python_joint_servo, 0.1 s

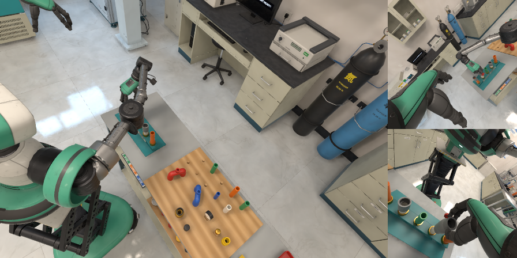R joints 91 13 -90 33 120 -110 -123, 536 -130 193, 0 0 -100, -85 53 0, 27, tips 14 25 124, 25 67 126, 6 67 125, -10 43 56, -22 42 51. L joints 103 23 -33 72 80 -114 -3, 480 133 565, 0 0 -100, -62 78 0, 96, tips 15 12 123, 21 -106 124, 4 -106 125, -13 -107 122, -28 -104 102. Torso joints 333. Base. Camera -155 -541 1111, 57 4 -82, 27 -95 15
right.servo_j([1.589, 0.222, -1.576, 0.570, 2.098, -1.926, -2.148])
right.gripper.move(0.027)
right.move_thumb(0.014, 0.025, 0.124)
right.move_index(0.025, 0.067, 0.126)
right.move_middle(0.006, 0.067, 0.125)
right.move_ring(-0.010, 0.043, 0.056)
right.move_little(-0.022, 0.042, 0.051)
left.servo_j([1.792, 0.409, -0.575, 1.252, 1.400, -1.984, -0.059])
left.gripper.move(0.096)
left.move_thumb(0.015, 0.012, 0.123)
left.move_index(0.021, -0.106, 0.124)
left.move_middle(0.004, -0.106, 0.125)
left.move_ring(-0.013, -0.107, 0.122)
left.move_little(-0.028, -0.104, 0.102)
torso.move(0.333)
base.move(0.000, 0.000, 0.000)

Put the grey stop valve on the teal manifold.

right.servo_j([1.581, 0.225, -1.576, 0.578, 2.091, -1.915, -2.156])
right.gripper.move(0.012)
right.move_thumb(0.016, 0.036, 0.122)
right.move_index(0.024, 0.061, 0.124)
right.move_middle(0.006, 0.063, 0.124)
